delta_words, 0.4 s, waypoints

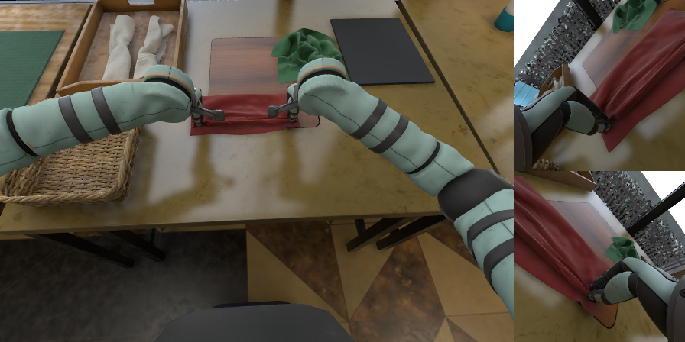R 91 466 411, -1 100 0, -5 0 100, 0, tips 12 32 105, 18 42 105, 3 40 105. L -131 468 398, 0 100 2, 5 2 -100, 0, tips 12 -30 105, 14 -42 105, 3 -40 106. Base. Head -3 46. Camera 483, 1 88 48, 100 -1 0

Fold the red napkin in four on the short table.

R down 3 tipaway 0t502518493i498490496m501495497 L down 1 tipaway 0t503482494i502512495m500505498 B500500500
